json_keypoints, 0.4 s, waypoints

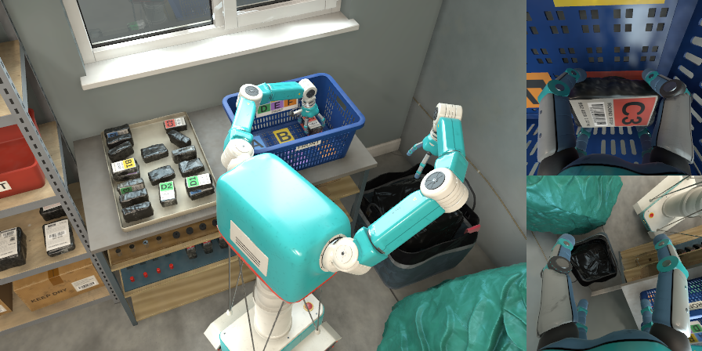R 510 -195 339, 0 0 -100, -12 99 0, 126, tips 0 -73 123, 72 0 123, 0 72 123, -72 0 123. L 601 435 37, 17 -6 -98, -42 90 -13, 99, tips 0 57 124, 56 0 124, 0 -56 123, -56 0 124. Base. Camera -585 -640 1447, 43 51 -75, 77 -64 0
{"right": {"points": [509.6, -195.2, 458.9, 519.1, -267.4, 338.7, 500.9, -122.5, 339.0], "thumb": [0.0, -72.6, 123.2], "index": [72.4, 0.0, 123.3], "middle": [0.0, 72.4, 123.3], "ring": [-72.4, 0.0, 123.3]}, "left": {"points": [580.1, 442.7, 154.6, 576.1, 488.6, 28.9, 625.5, 381.7, 44.5], "thumb": [0.0, 56.6, 123.9], "index": [56.2, 0.0, 123.6], "middle": [0.0, -55.7, 123.5], "ring": [-55.8, 0.0, 123.7]}, "base": [0.0, 0.0, 0.000]}

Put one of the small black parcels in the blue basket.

{"right": {"points": [509.1, -195.4, 459.2, 518.7, -267.6, 339.0, 500.4, -122.6, 339.3], "middle": [0.0, 72.3, 123.3]}, "left": {"points": [580.0, 442.1, 150.8, 579.0, 481.7, 26.0, 622.5, 387.3, 39.7], "thumb": [0.0, 54.0, 124.3], "index": [50.2, 1.5, 124.6], "middle": [0.5, -51.2, 124.5], "ring": [-51.3, 1.5, 124.7]}, "base": [-0.1, 0.0, 0.000]}
